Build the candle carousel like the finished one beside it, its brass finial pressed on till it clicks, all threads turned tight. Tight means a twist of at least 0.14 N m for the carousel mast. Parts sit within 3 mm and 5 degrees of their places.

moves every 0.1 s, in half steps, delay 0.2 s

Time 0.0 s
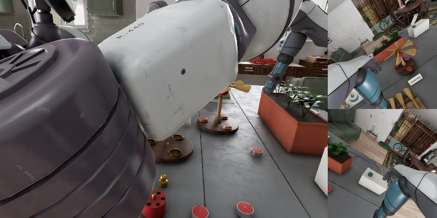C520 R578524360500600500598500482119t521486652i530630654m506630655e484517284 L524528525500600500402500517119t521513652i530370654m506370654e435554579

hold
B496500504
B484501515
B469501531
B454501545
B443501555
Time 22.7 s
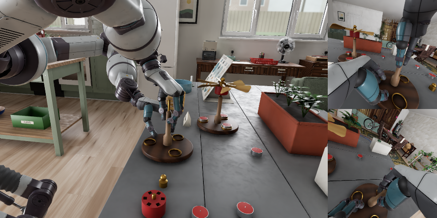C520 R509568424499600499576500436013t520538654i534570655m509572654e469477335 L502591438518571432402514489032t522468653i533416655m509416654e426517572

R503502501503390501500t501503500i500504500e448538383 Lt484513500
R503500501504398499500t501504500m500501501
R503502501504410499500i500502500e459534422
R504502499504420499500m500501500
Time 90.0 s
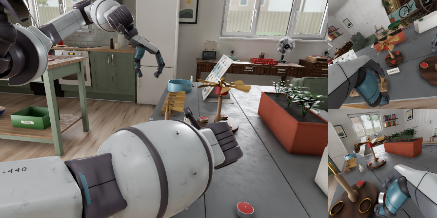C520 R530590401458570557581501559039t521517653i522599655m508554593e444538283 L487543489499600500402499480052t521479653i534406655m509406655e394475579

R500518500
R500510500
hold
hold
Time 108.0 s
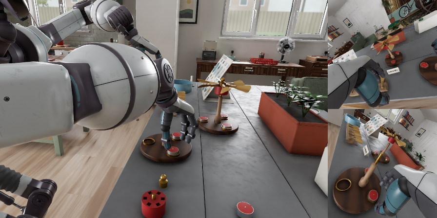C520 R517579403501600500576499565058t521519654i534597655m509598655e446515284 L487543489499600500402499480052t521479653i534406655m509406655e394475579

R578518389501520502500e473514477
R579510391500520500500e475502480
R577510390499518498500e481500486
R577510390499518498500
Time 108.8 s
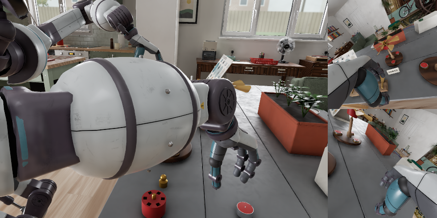C520 R548583360499600501590500543058t521519654i534597654m509598655e436517276 L487543489500600500402499480052t521479653i534406655m509406655e394474579

hold
hold
hold
hold
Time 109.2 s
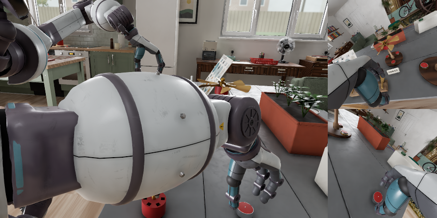C520 R554587351499600501592500538058t521519654i534597654m509598655e436519276 L487543489499600500402499480052t521479653i534406655m509406655e394474579

R500520500t500506500i500497500m500496500
R500536500t500507500i500495500m500494500
R500540500t500507500
R501526502t500505500i500495500m500494500
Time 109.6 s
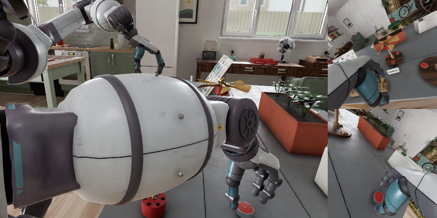C520 R554588351500600501592500538057t521520654i534597655m509597655e436519276 L487543489499600500402499480052t521479653i534406655m509406655e394474579

R500514500t500504500i500495500m500494500
Rt500504500i500495500m500494500
Rt500504500i500495500m500494500
Rt500505500i500495500m500494500
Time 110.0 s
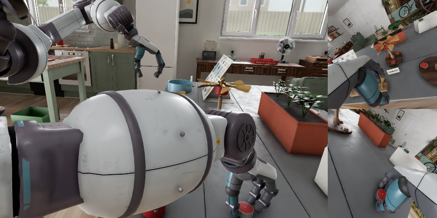C520 R554594351500600500592500538040t521528654i534589655m509588655e437521276 L487543489499600500402499480052t521479653i534406655m509406655e394474579

Rt500505500i500495500m500494500
Rt500500499i500495500m500499500
Ri500495500m500500499
Rt500506499i500499500m500497499
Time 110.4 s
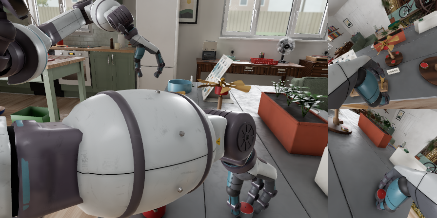C520 R554594351500600500592500538032t522531654i534584655m509583655e437521276 L487543489499600500402499480052t521479653i534406655m509406655e394474579

Rt501512498i499498499m500494498
R496484505t501509499i499500499m500496499
R490454511500496500500t500508499i499498499m500496499
R478422529500490500500t500509498i500497499m500495498e492470495
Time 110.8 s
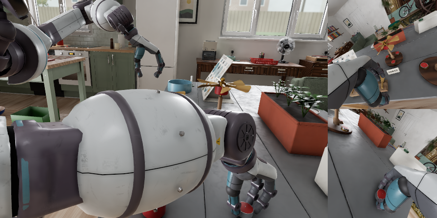C520 R554594351500600500592500538030t522532653i534583655m509582655e437521276 L487543489499600500402499480052t521479653i534406655m509406655e394474579

R460404548500482500500i500496499
R448396563500476500500
R444398565501474502500t500510498m500494498
R445398567501474502500t500511498i499495499e502466503
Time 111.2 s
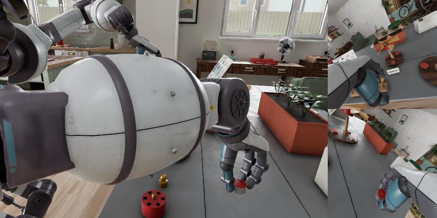C520 R550581356500600501590499544030t522532653i534583654m509583655e435517275 L487543489499600500402499480052t521479653i534406655m509406655e394474579

R445398567499474503500t501513497m499493498e505464508
R445398567499474503500e510466512
R445398569501474502500e511464514
R441412574501476502500
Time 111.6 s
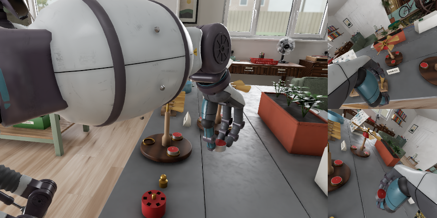C520 R539560369500600500580500559030t522532653i534583654m509582655e435511275 L487543489499600500402499480052t521479653i534406655m509406655e394474579

R432440582501476502500
R425472594501474502500
R421490599500474500500e524486522
R419498603501474502500e526482526
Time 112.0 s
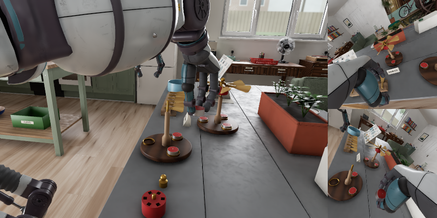C520 R526543384500600500569500572030t522533653i534583654m509582655e437505278 L487543489499600500402499480052t521479653i534406655m509406655e394474579

R417500604501476502500t500510498
R416502602501476502500t500511498
R418504601501474502500t500510498e540488539
R427518590501474502500t500511498e538494537
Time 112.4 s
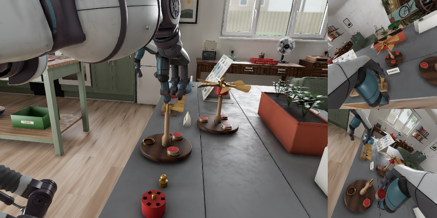C520 R510542404500600500555500583030t522533653i534583654m509582655e442502283 L487543489499600500402499480052t521479653i534406655m509406655e394475579

R441536574501474502500t500512497e536502536
R457566552501476502500e529526522
R475592531501476502500e522544512
R488612515503476501500e515556505
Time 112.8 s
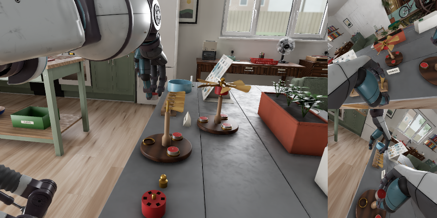C520 R494546424500600500537500593030t522532653i534583654m509582655e450500290 L487543489499600500402499480052t521479653i534406655m509406655e394474579

R496630505501474502500e514562503
R501628502500476500500t500508498i500497499m500495498e512562504
R502628499500480500500e510562505
R500596500502486499500t500510498i499496499m500494498e506546501
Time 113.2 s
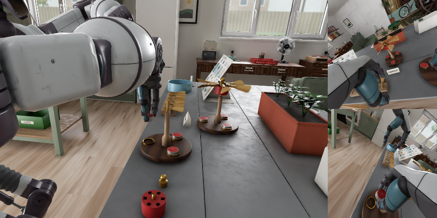C520 R491569427499600500521500598030t522532653i534583654m509582655e454510293 L487543489499600500402499480052t521479653i534406655m509406655e394474579

R499550498t500511498
R500510500t500512497i499495499m500493497
Rm500493498
hold
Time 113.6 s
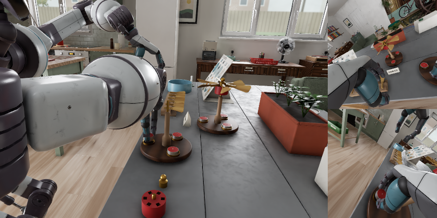C520 R491586427500600501513499599030t522532653i533583654m509582654e456520293 L488543489499600500402499480052t521479653i534406655m509406655e394475579

hold
R502504499
R503508498
R502512499
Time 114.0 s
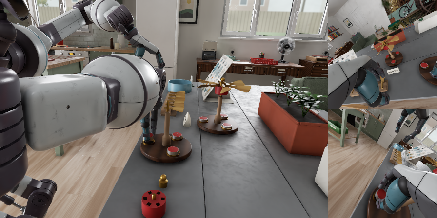C520 R491586427500600501513499599030t522532653i534583654m509582655e455520293 L487543489499600500402499480052t521479653i534406655m509406655e394475579

R502514499
R500512500
R500510500
hold
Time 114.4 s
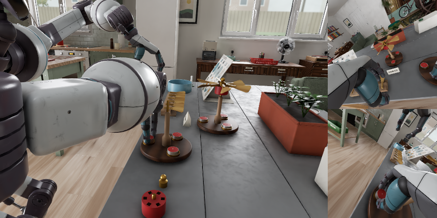C520 R492588427500600501513499599030t522532653i534583654m509582655e455521293 L487543489499600500402499480052t521479653i534406655m509406655e394475579

hold
R500504500
hold
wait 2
R497502499
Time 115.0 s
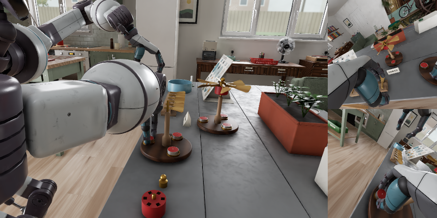C520 R492589427500600501513499599030t522532653i533583654m509582654e455521293 L487543489499600500402499480052t521479653i534406655m509406655e394475579

hold
R498504501
hold
R500504500
hold
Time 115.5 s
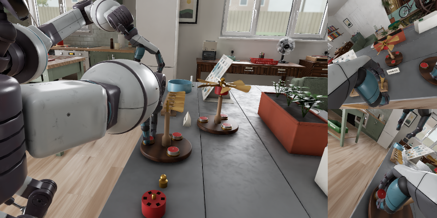C520 R491589427500600501513499599030t522532653i533583654m509582654e455521293 L487543489499600500402499480052t521479653i534406655m509406655e394475579

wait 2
R498504501
hold
R498506501
hold
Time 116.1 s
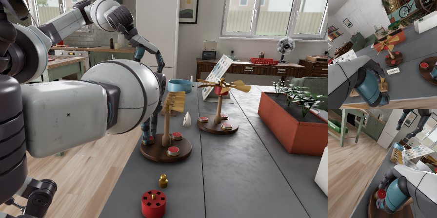C520 R491589427500600501513499599030t521532653i533583654m509581654e455522293 L487543489499600500402499480052t521479653i534406655m509406655e394475579

hold
hold
hold
hold
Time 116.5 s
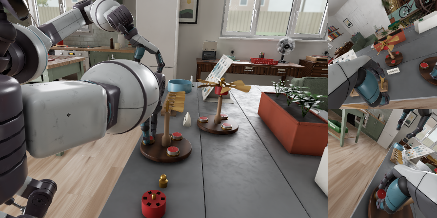C520 R491589427500600501513499599030t521532653i533583654m509581654e455522293 L487543489499600500402499480052t521479653i534406655m509406655e394475579

hold
hold
hold
hold
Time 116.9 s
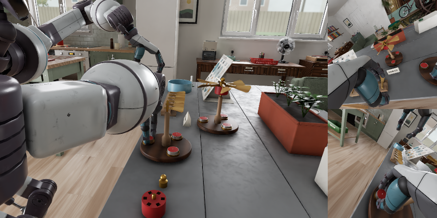C520 R491589427500600501513499599030t521532653i533583654m509581654e455522293 L487543489499600500402499480052t521479653i534406655m509406655e394475579

hold
hold
hold
hold
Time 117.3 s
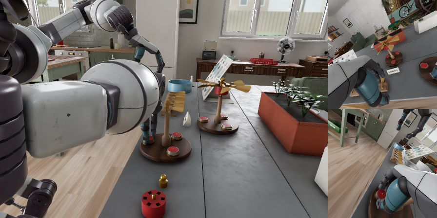C520 R491589427500600501513499599030t521532653i533583654m509581654e455522293 L487543489499600500402499480052t521479653i534406655m509406655e394475579

hold
hold
hold
hold
hold
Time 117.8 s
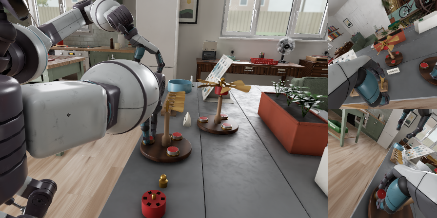C520 R491589427500600501513499599030t521532653i533583654m509581654e455522293 L487543489499600500402499480052t521479653i534406655m509406655e394475579

hold
hold
Rt500511498i500496499
R499504498t500505499i500498499m500497499
Rt500499500i500501500m500500501
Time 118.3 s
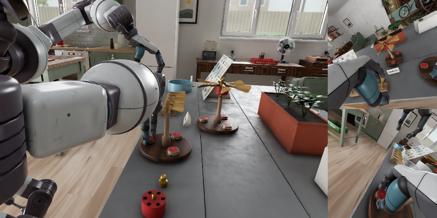C520 R491589427500600501513499599030t521532653i533583654m509581654e455522293 L487543489499600500402499480052t521479653i534406655m509406655e394475579

R500502500m500501500
R500502500498500501500i500501500
Rt500500499i500501500m500502500
Rt500499500i500502500m500503500
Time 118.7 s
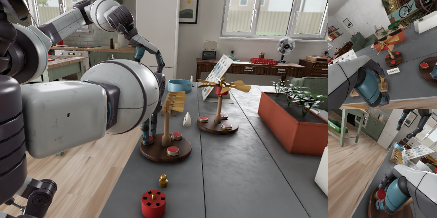C520 R491589427500600501513499599032t522530653i534583654m509581654e455522293 L487543489499600500402499480052t521479653i534406655m509406655e394475579

R500496500t500495500i500506500m500508500
R500478500t500491500i500510500m500514500
R498456497t500489500i500512500m500515500
R492444477500508500500t500489500i500512500m500512500e476474475
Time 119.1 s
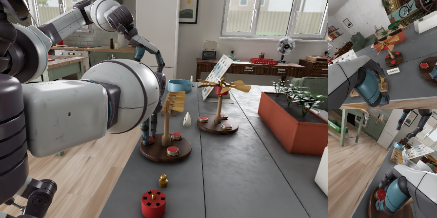C520 R491588427500600500513500599039t521527653i534587654m509587654e455521293 L487543489499600500402499480052t521479653i534406655m509406655e394475579

R483446452500516500500t500489501i500512501m500510501e454468456
R470466414500526500500t500489500i500512500m500510500
R463484388500534500500i500508500m500507500
R458502372501540502500m500504500
